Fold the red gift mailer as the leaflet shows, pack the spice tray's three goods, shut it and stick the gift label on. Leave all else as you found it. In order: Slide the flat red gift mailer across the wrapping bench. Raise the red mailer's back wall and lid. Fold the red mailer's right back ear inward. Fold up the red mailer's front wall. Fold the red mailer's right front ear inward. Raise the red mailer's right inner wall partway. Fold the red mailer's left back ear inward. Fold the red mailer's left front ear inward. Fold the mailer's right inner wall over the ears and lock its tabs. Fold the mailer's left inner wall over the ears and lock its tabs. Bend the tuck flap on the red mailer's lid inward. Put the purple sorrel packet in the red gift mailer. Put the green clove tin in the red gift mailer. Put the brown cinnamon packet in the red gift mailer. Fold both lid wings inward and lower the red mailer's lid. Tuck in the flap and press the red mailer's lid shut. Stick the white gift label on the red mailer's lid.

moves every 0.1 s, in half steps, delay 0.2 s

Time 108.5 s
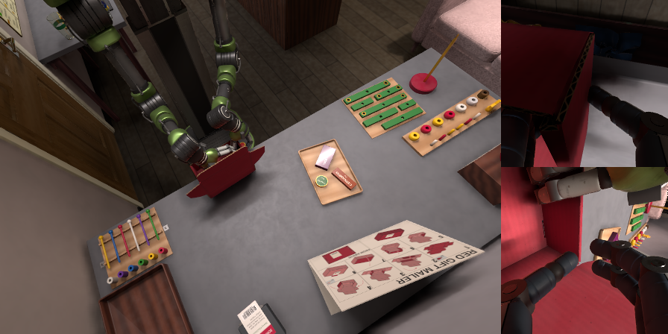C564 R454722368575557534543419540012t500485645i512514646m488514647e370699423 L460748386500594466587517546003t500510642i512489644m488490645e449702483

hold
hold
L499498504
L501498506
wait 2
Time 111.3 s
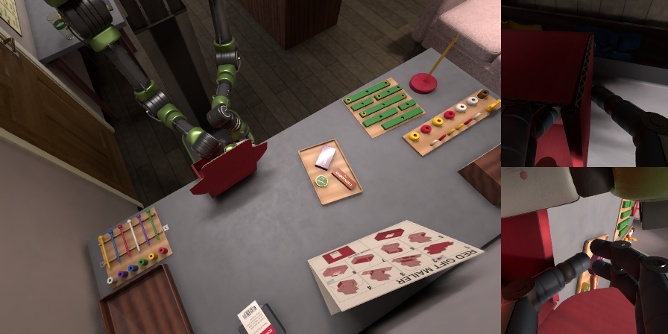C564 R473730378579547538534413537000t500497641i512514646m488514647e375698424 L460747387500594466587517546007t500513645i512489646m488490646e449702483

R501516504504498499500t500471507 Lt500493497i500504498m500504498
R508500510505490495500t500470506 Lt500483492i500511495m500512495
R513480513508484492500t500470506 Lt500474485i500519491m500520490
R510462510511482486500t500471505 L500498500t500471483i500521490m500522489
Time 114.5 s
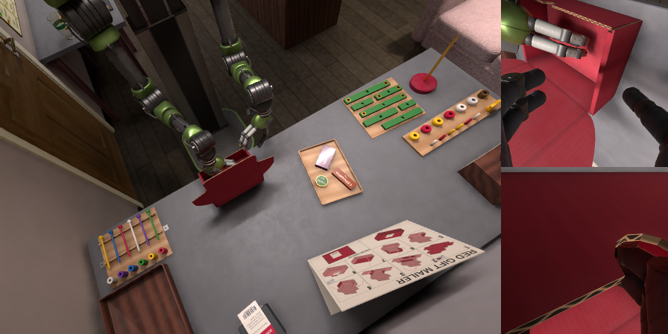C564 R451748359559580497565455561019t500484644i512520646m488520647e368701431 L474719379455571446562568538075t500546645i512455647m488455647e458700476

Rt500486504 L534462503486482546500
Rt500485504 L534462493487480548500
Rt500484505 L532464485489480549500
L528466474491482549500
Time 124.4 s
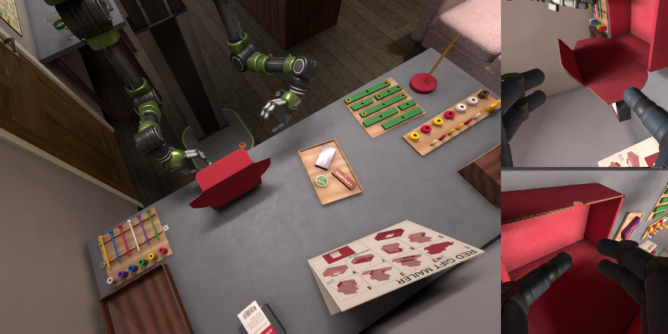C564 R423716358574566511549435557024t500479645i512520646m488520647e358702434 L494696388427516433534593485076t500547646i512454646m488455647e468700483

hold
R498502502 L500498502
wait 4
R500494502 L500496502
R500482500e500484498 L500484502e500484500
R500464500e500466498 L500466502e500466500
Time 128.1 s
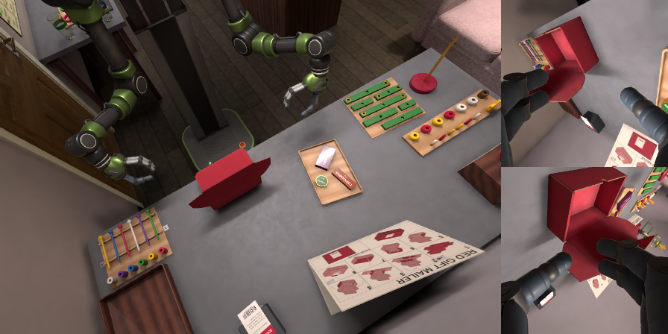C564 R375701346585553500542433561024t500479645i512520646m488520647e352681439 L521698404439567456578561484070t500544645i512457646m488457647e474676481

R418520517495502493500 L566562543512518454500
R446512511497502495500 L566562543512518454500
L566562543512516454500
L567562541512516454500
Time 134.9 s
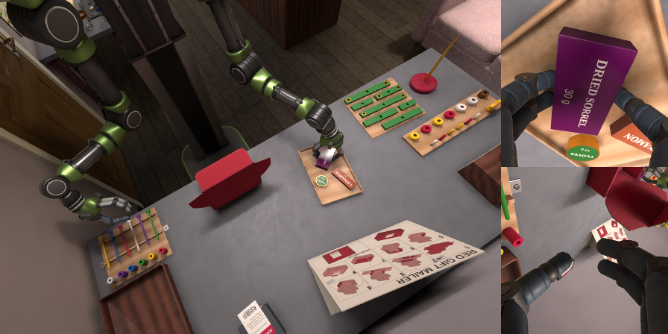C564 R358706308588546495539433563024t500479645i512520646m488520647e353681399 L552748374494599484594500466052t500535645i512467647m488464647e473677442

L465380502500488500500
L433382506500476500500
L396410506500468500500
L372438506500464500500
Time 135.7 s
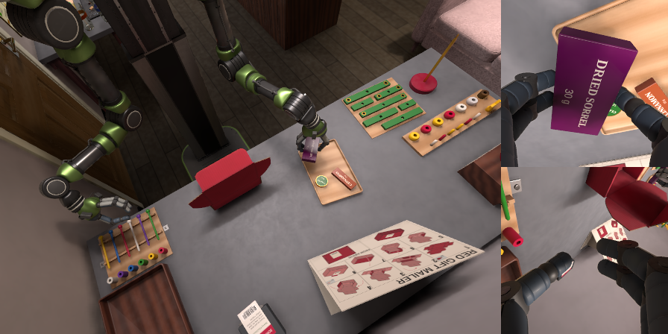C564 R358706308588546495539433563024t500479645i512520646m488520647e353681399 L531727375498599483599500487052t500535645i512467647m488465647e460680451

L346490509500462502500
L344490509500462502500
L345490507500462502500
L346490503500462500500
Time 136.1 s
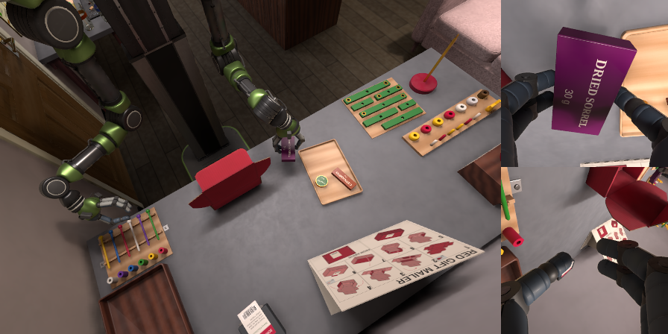C564 R358706308588546495539433563024t500479645i512520646m488520647e353681399 L507725376502598483600500507052t500535645i512467647m488465647e452681460

L347492489500462500500
L350492473500462502500
L358494448493468503500
L366498429487474501500
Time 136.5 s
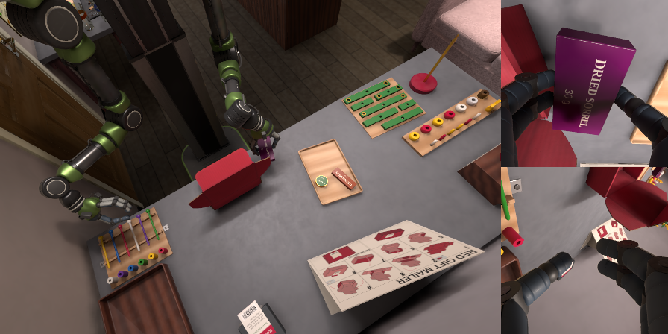C564 R358706308588546495539433563024t500479645i512520646m488520647e353681399 L484724375506598483596499527052t500535645i512467647m488465647e451681465

L373502415483484502500
L383514409483492504500
L405546422493492505500
L429584439505488505500
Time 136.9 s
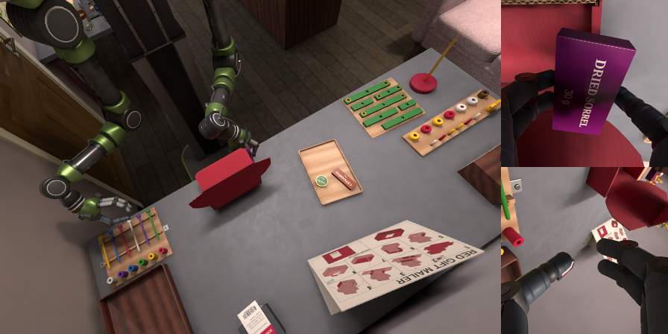C564 R358707308588546495539433563024t500479645i512520646m488520647e353681399 L464723364509597478592501540052t500535645i512467647m488465647e452681456

L459618464516484503500
L480632481518486502500
L493610494512490501500
L498578502
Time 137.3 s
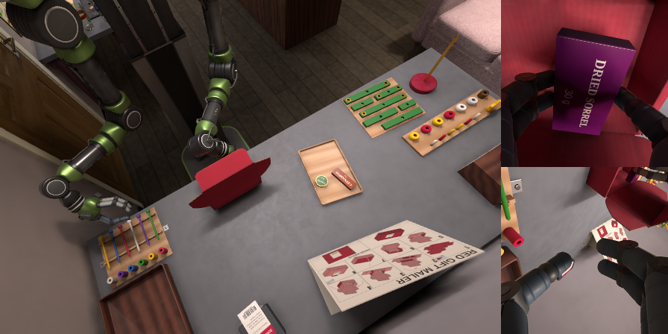C564 R358707308588546495539433563024t500479645i512520646m488520647e353681399 L453736355508598480589502546052t500535645i512467647m488465647e450680444

hold
L499518504
hold
hold
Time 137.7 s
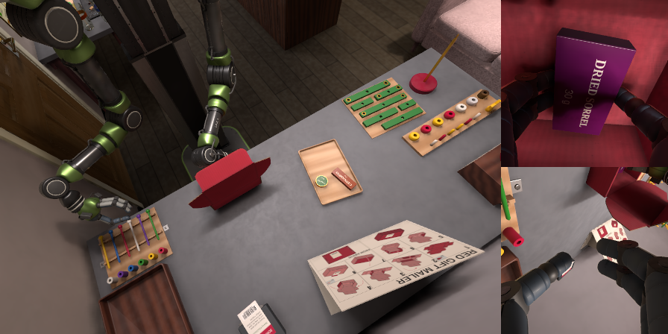C564 R358706308588546495539432563024t500479645i512520646m488520647e353681399 L453748354509598485587500549052t500535645i512467647m488465647e449678438

hold
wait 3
L503498503
hold
hold
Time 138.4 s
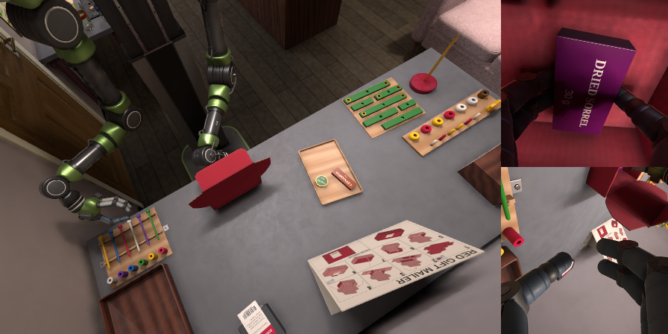C564 R358706308588546495539432563024t500479645i512520646m488520647e353681399 L453749354509598485587500549052t500535645i512467647m488465647e449678438

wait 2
Lt500496499i500504499m500504499
Lt500501500i500501500m500501500
Lt500501500i500498500m500498500
Lt500502500i500497500m500497500
Lt500503500i500496500m500496500
Lt500506500i500493500m500494500
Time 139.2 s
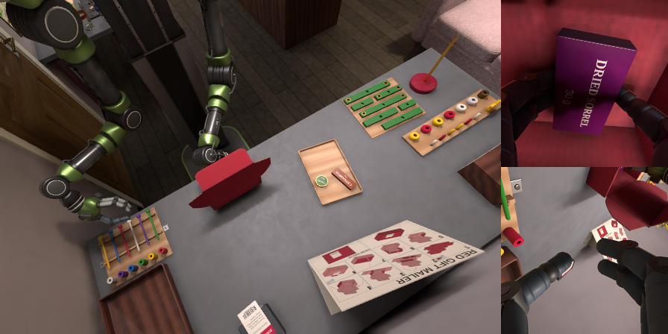C564 R358706308588546495539432563024t500479645i512520646m488520647e353681399 L453749354509598485587500549054t500537645i512466647m488464647e449678438

Lt500505500m500496500
Li500496500m500498500
L502500502t500501500
hold
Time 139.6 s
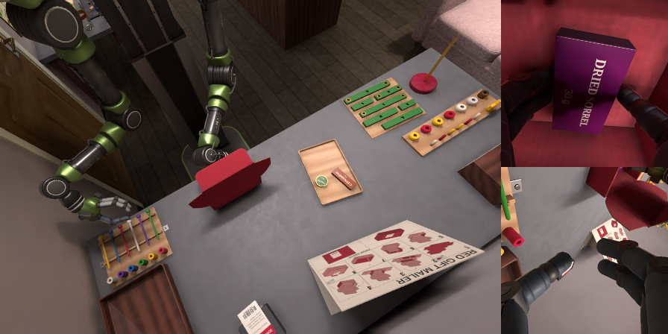C564 R358706308588546495539432563024t500479645i512520646m488520647e353681399 L453749354509598485587500549065t500541645i512460647m488459647e449678438

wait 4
L500484502
L500460502
L500426502496502501500
L501396504489510502500
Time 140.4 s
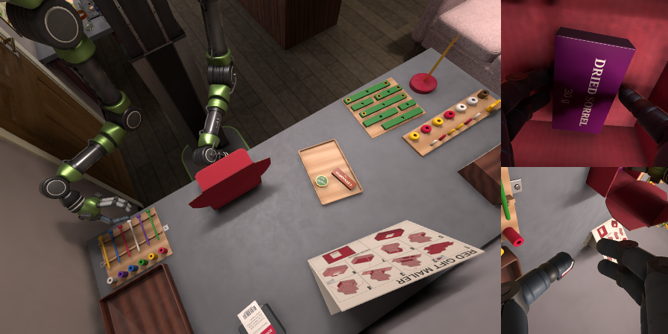C564 R358707308588546495539432563024t500479645i512520646m488520647e353681399 L453748354509598485587500549066t500542645i512459647m488459647e449679438

L513380515484514500500
L531382534482516498500
L555404555
L580438575498504498500
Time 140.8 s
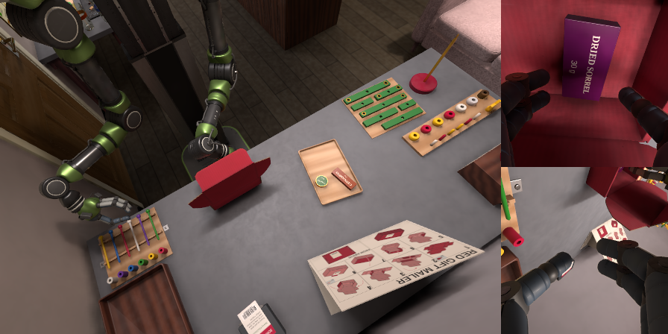C564 R358707308589546495539432563024t500479645i512520646m488520647e353681399 L454733355507597479589503545066t500542645i512459647m488459647e450679442

L596468587508498500500t500497500i500502500m500502500
L607486589516494500500t500494500i500505500m500505500
L617496575518492502500t500498500i500502500m500502500
L626502550518492502500t500501500i500499500m500499500
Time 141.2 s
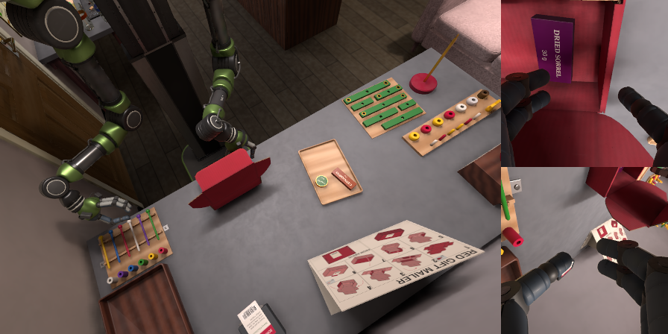C564 R358706308589546495539432563024t500479645i512520646m488520647e353681399 L465723365507597478591503542064t500541645i512460647m488459647e452681454

L635506522516494503500i500498500m500498500
L637508493512498503500
L639510471508502502500
L638510461
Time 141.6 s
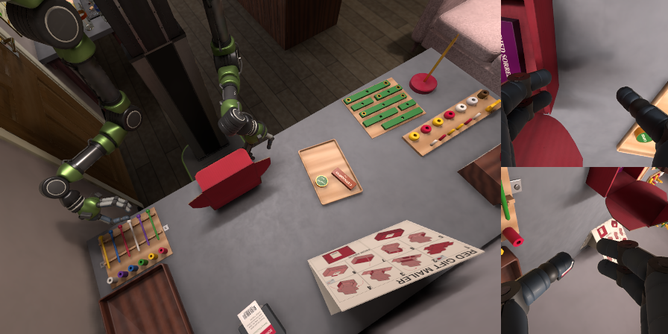C564 R358706308588546495539433563024t500479645i512520646m488520647e353681399 L484724373506599487589501546063t500540645i512460647m488460647e453681458

L639510455504504499500
L639510453504504501500
L639510453504504501500
L639510453504504501500
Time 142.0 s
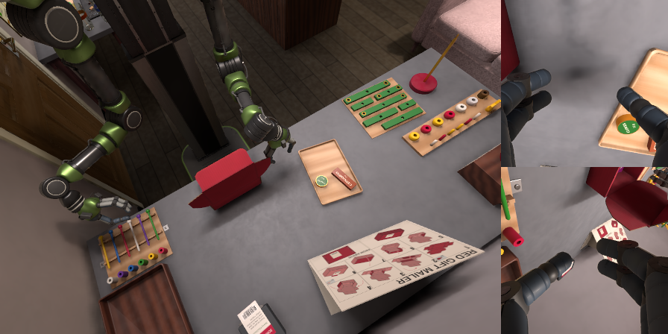C564 R358706308588546495539433563024t500479645i512520646m488520647e353681399 L505726367505599490590500544063t500541645i512460647m488460647e456680447

L635510456504504501500
L626510458
L611508463502504500500
L590506471
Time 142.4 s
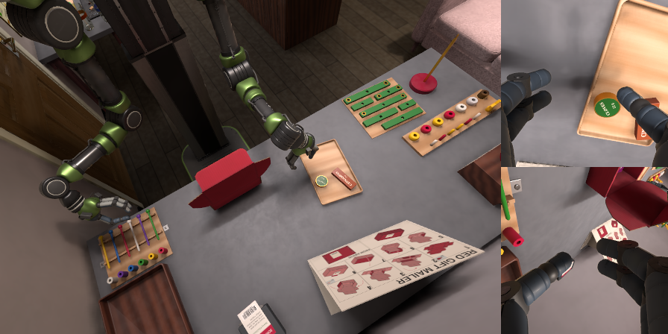C564 R358706308588546495539433563024t500479645i512520646m488520647e353681399 L526728360503600493591500542063t500541645i512460647m488460647e466677434

L566502480
hold
L517498496500500498500
hold
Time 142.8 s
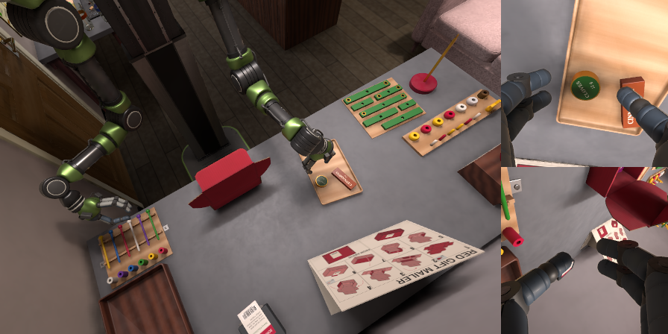C564 R358706308588546495539433563024t500479645i512520646m488520647e353681399 L540729355502600493591501541063t500541645i512460647m488460647e474672425

L502498500
hold
hold
L508520483497500505500
L516540465493500513500
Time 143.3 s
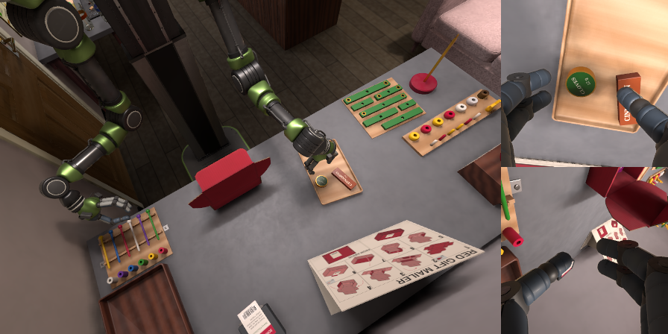C564 R358706308588546495539433563024t500479645i512520646m488520647e353681399 L541729355503600494591500541063t500541645i512460647m488460647e476671423

L522562456492500519500
L521574460492500519500
L514584472493500515500
L509584486
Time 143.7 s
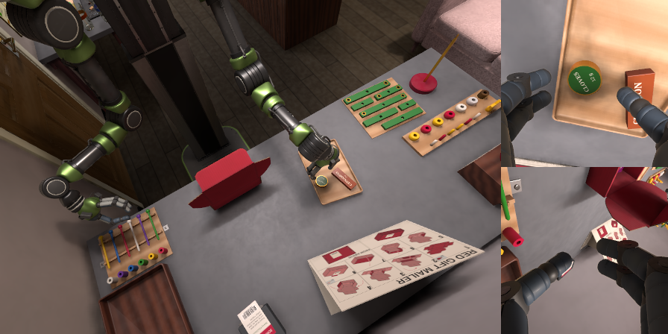C564 R358706308588546495539433563024t500479645i512520646m488520647e353681399 L543735350497600491591506541063t500541645i512460647m488460647e479668419

L513562499
L521536509498500502500
L530514515
L531504517500500498500
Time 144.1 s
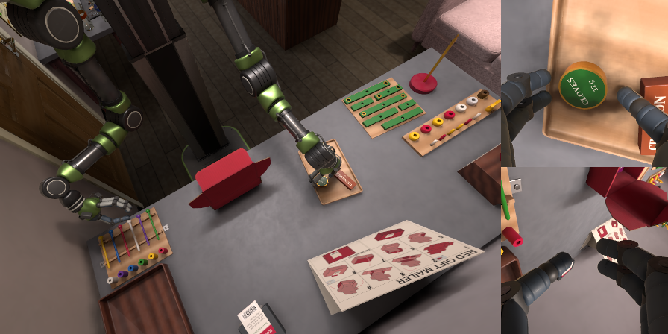C564 R358706308588546495539433563024t500479645i512520646m488520647e353681399 L545747347492599489591512540063t500541645i512460647m488460647e485662413

L522508513507500487500i500503500
L509510506511500476500
L500508502510500475500
hold
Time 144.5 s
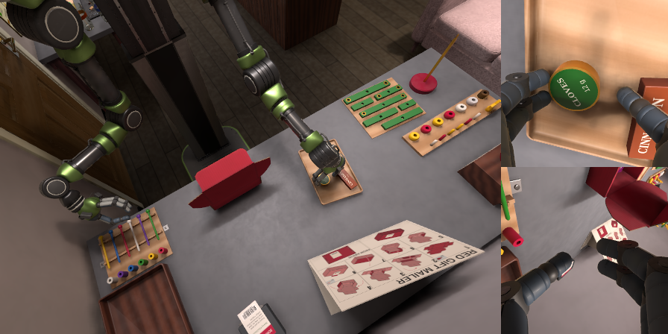C564 R358706308588546495539433563024t500479645i512520646m488520647e353681399 L549748349494599490591510541064t500541645i512459647m488460647e488660412

hold
Lt500496500i500504500m500504500
Lt500495500i500505500m500505500
Lt500495500m500505500
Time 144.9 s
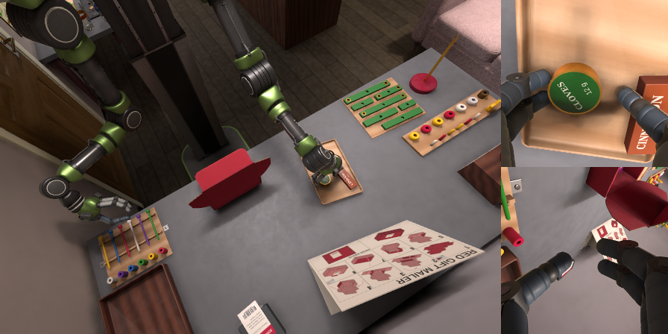C564 R358706308588546495539433563024t500479645i512520646m488520647e353681399 L549749349503600493591500541064t500541645i512460647m488460647e486661411

Lt500495500i500505500m500505500
Lt500495500i500505500m500505500
Lt500495500i500505500m500505500
Lt500495500i500500501m500505500
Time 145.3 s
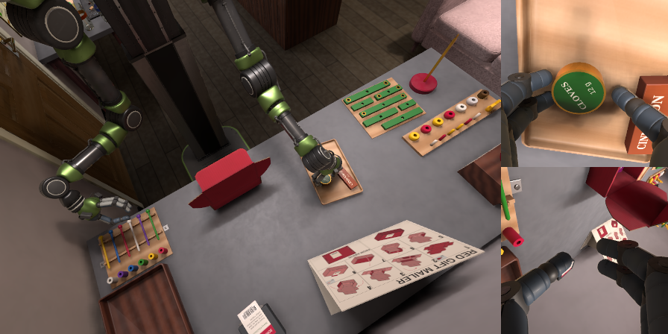C564 R358706308588546495539433563024t500479645i512520646m488520647e353681399 L549749349503600493591500541054t500535645i512462646m488465647e486661411

Lt500495500i500499500m500506500
Lt500495500m500506500
Lt500497499i500504500m500503499
Lt500493498i500508499m500507498
Lt500489497i500512499m500510497
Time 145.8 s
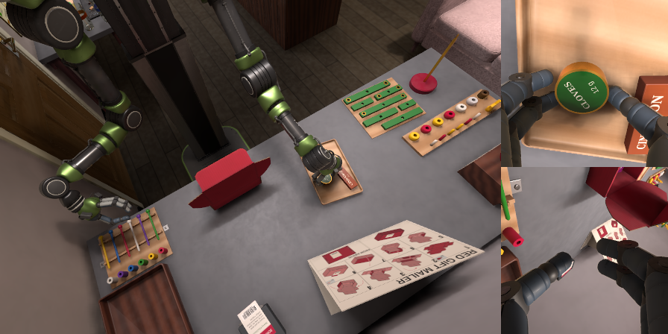C564 R358706308588546495539433563024t500479645i512520646m488520647e353681399 L549749349503600493591500541047t500530646i512462646m488470647e486661411

Li500509499m500511497
Lt500488497m500513497
hold
hold
L500456502i500506499
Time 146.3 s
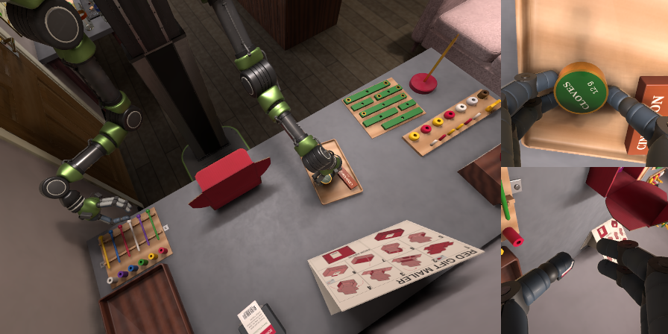C564 R358706308588546495539433563024t500479645i512520646m488520647e353681399 L549749349503600494591500541042t500528645i512467646m488470647e486661411

L495412505
L473380512
L446378523498498500500
L412404538498496500500
L387434547496496499500
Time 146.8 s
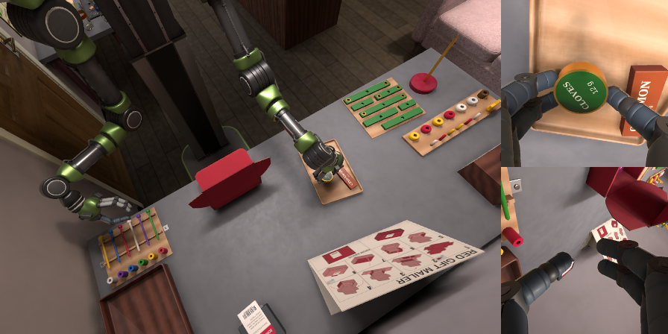C564 R358706308588546495539433563024t500479645i512520646m488520647e353681399 L549740349503600493591500541042t500528645i512467646m488470647e483664415

L369460553496496499500
L360476557496496499500
L358484559498496500500
L356490558498496500500
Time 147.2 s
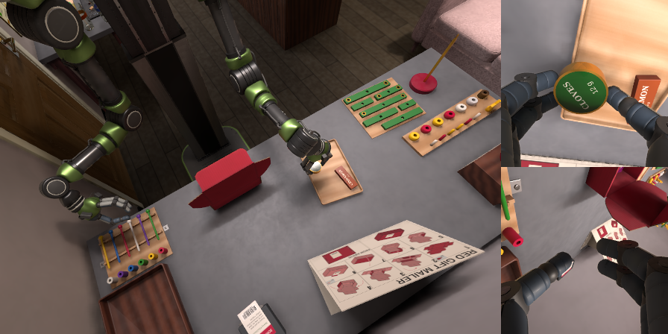C564 R358706308588546495539433563024t500479645i512520646m488520647e353681399 L534727355505600492590499543042t500528645i512467646m488470647e472673426

L358490559498496500500
L358490559498496500500
L358490559496496499500
L358490557496496499500
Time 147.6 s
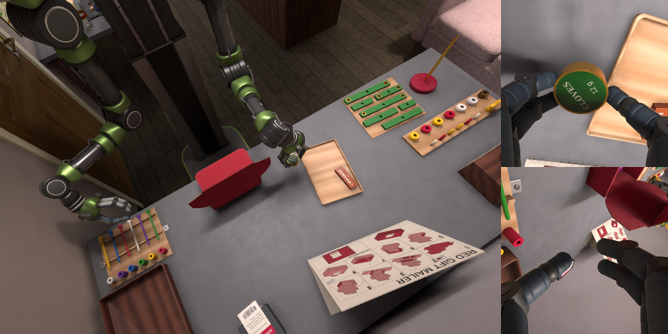C564 R358706308588546495539433563024t500479645i512520646m488520647e353681399 L513725363506599490590499544042t500528645i512467646m488470647e460679440

L356492548494498499500
L355492535492500498500
L355494507486504499500
L359496479482510498500
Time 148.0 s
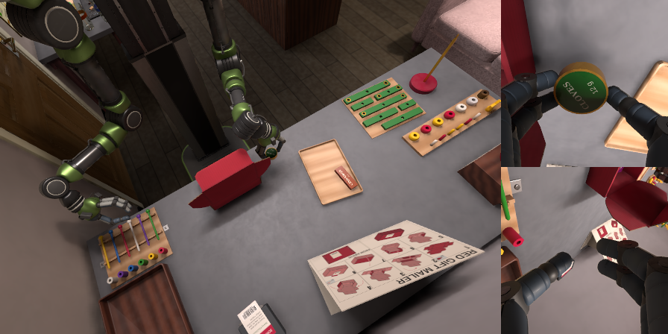C564 R358706308588546495539433563024t500479645i512520646m488520647e353681399 L491724371507599488589499546042t500528645i512467646m488470647e454681453

L366498450480512500500
L372504433481512502500
L385528427489506504500
L402558433499500506500
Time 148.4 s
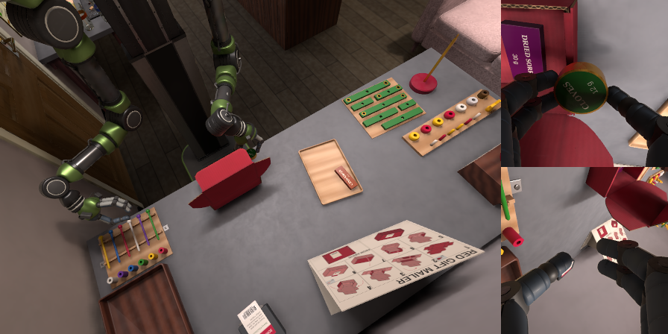C564 R358706308588546495539433563024t500479645i512520646m488520647e353681399 L472723371509598481590500544042t500528645i512467646m488470647e453681459

L435592453511490505500
L463614473520484504500
L486602489518484502500
L494574499512488501500
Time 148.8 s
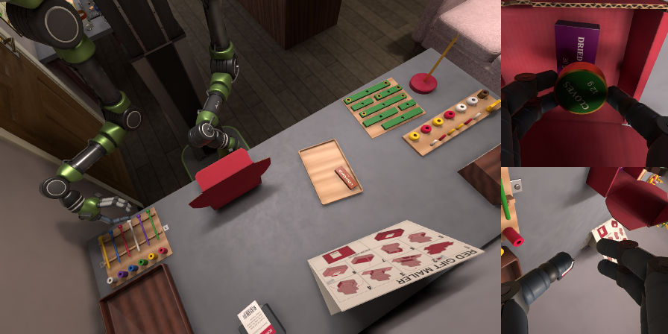C564 R358706308588546495539433563024t500479645i512520646m488520647e353681399 L454730359507597477591503542042t500528645i512467646m488470647e451680449

L500540502
hold
hold
hold
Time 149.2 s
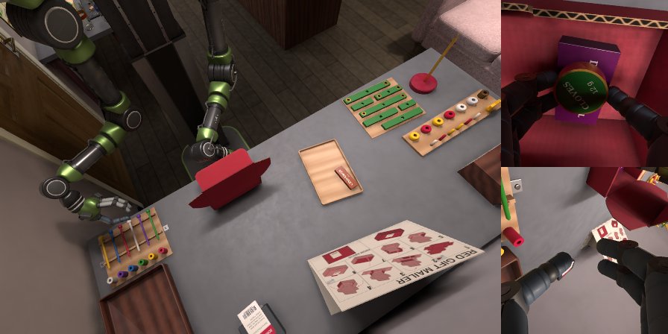C564 R358707308588546495539432563024t500479645i512520646m488520647e353681399 L452743358508599486587500549042t500528645i512467646m488470647e449679441

hold
hold
hold
Lt500494499i500503500m500507499
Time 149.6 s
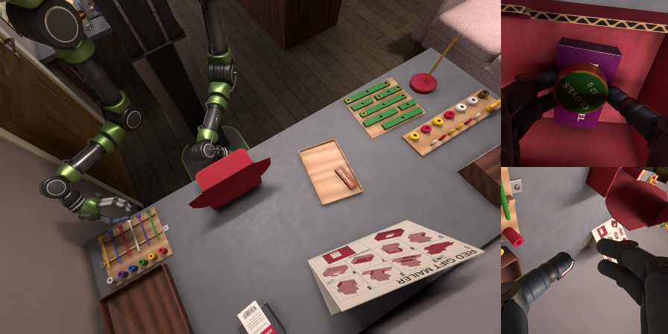C564 R358706308588546495539432563024t500479645i512520646m488520647e353681399 L452744358508599486587500549042t500528645i512468646m488470647e449679441

Lt500499500i500500501m500501500
Lt500502500i500498500m500499500
Lt500503500i500497500m500497500
Lt500504500i500496500m500496500
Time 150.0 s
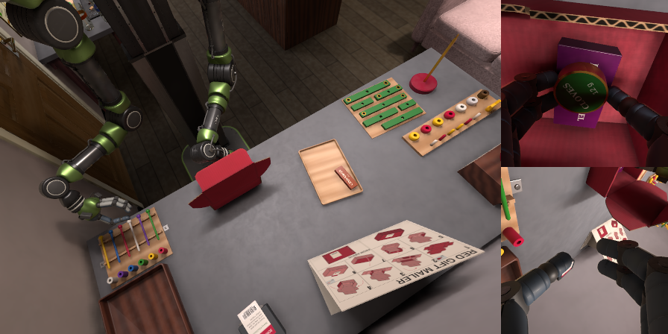C564 R358706308588546495539432563024t500479645i512520646m488520647e353681399 L452744358508599486587500549043t500528645i512467646m488469647e449679441

Lt500508500i500494500m500494500
Li500497500m500496500
Li500500501
Li500501500
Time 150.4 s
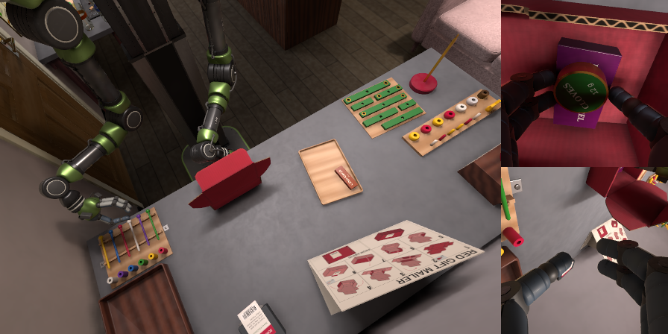C564 R358706308588546495539432563024t500479645i512520646m488520647e353681399 L452744358508599486587500549052t500533645i512463646m488465647e449679441

hold
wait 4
L500484502498502500500
L500460502494506501500
L503426505485512501500
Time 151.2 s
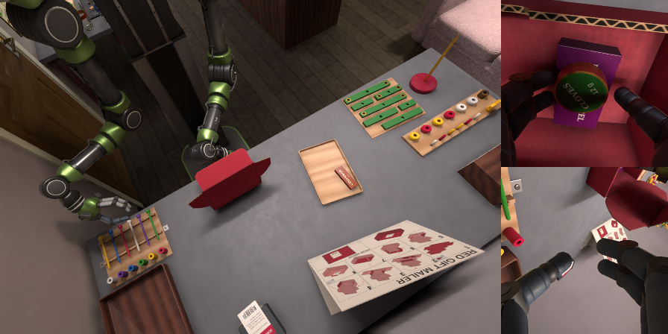C564 R358706308588546495539432563024t500479645i512520646m488520647e353681399 L452744358508599486587500549058t500538645i512463646m488463647e449679441

L510394512479518502500
L531388527480516500500
L561406550488510497500
L589436569499500496500
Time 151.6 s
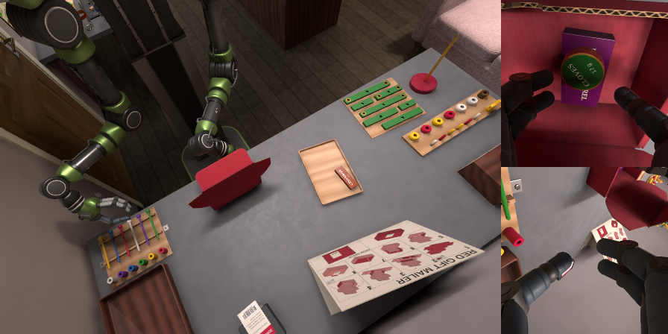C564 R358707308589546495539432563024t500479645i512520646m488520647e353681399 L452733358506598479590504543058t500538645i512463646m488463647e450680446

L609466581507492495500
L620486578513488499500t500495500i500505500m500505499
L631496566516484500500
L638500543514484501500m500505500
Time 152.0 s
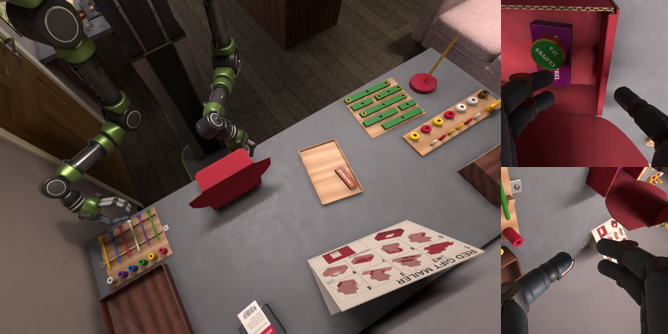C564 R358706308589546495539432563024t500479645i512520646m488520647e353681399 L465723368507597477590503543058t500538645i512463646m488463647e452681457

L644504516509488498500m500502500
L645506491t500494499i500505499m500505499
L647508475499496496500t500498500i500501500m500501500
L648508469t500501500
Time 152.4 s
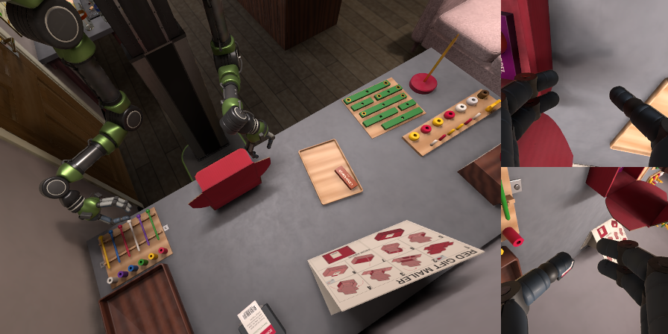C564 R358706308588546495539432563024t500479645i512520646m488520647e353681399 L486724374508598484587501549048t500533645i512467646m488468646e453681459

L649508467497498497500t500503501m500498501
L649508465495498497500
L649508463
L649508463
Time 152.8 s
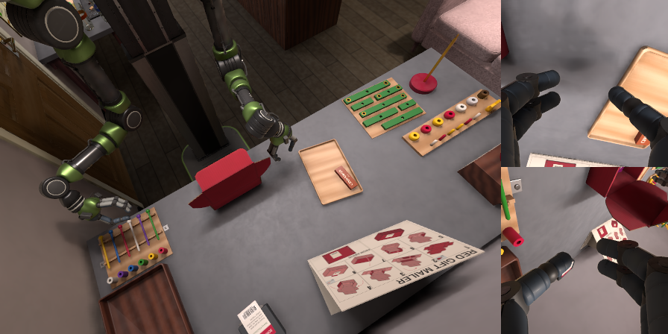C564 R358706308588546495539433563024t500479645i512520646m488520647e353681399 L508725369509598484586500550047t500533645i512468646m488469647e456680450

L649506463497498495500
L647506463495498495500
L647506463
L643506466
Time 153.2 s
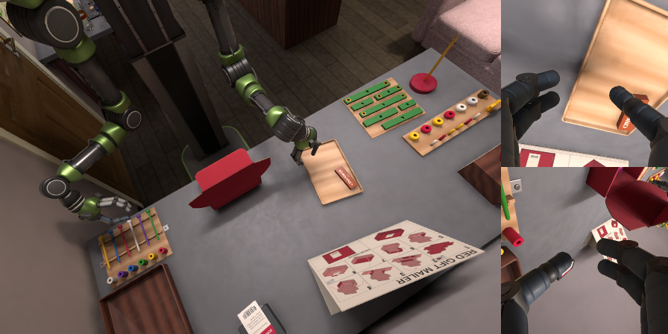C564 R358706308588546495539433563024t500479645i512520646m488520647e353681399 L531726363510598482586500551048t500533646i512468646m488468647e464678439

L634506468497500497500
L617504473497500497500
L597502476
L571500485
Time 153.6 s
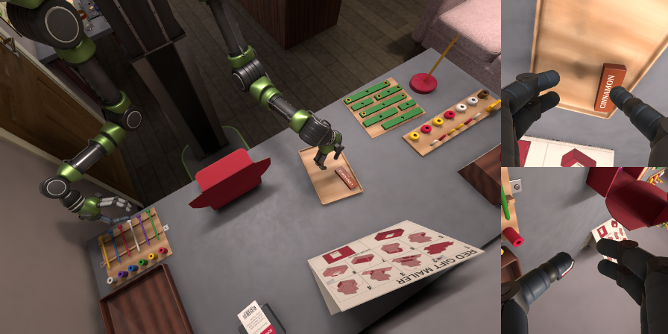C564 R358706308588546495539433563024t500479645i512520646m488520647e353681399 L553728358511597481586500551048t500533646i512468646m488468647e476673429

L543500491
hold
hold
hold
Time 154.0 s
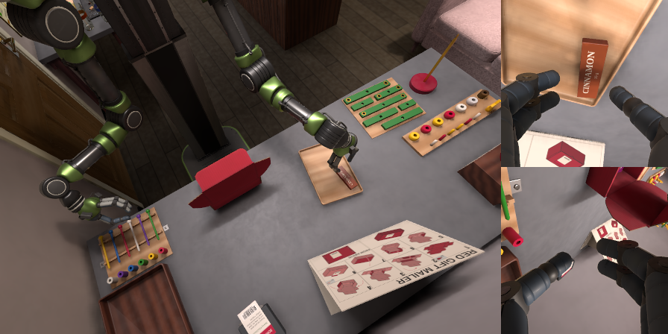C564 R358706308588546495539433563024t500479645i512520646m488520647e353681399 L563728355512597480586500551048t500533646i512468646m488468647e484668422

hold
hold
hold
L498498502
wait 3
L510520494502500500500
L519544488505500503500
L526564485507500506500
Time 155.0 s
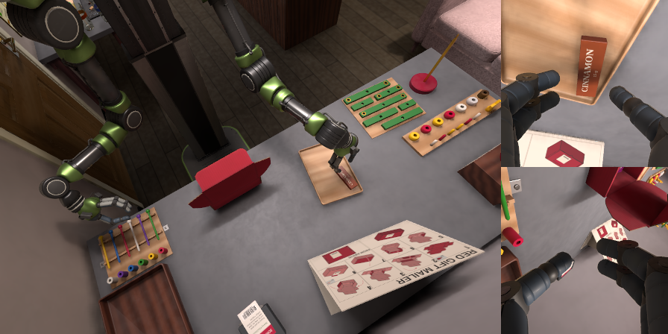C564 R358706308588546495539433563024t500479645i512520646m488520647e353681399 L564728355512597480586500551048t500533646i512468646m488468647e485667422

L525574487509500506500
L516578491
L509578496505502503500
L502564500
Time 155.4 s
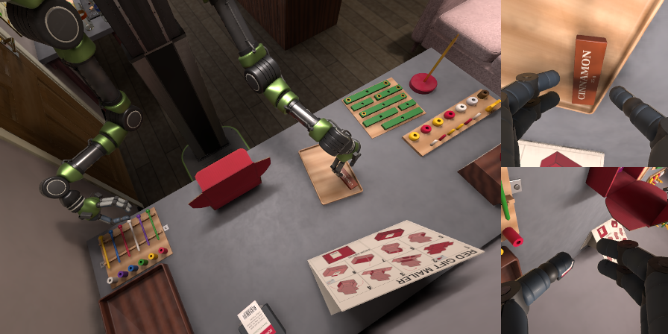C564 R358706308588546495539433563024t500479645i512520646m488520647e353681399 L567736353510598483586500551048t500533646i512468646m488468647e490662416

L500546502
L497526503500500500500
hold
hold
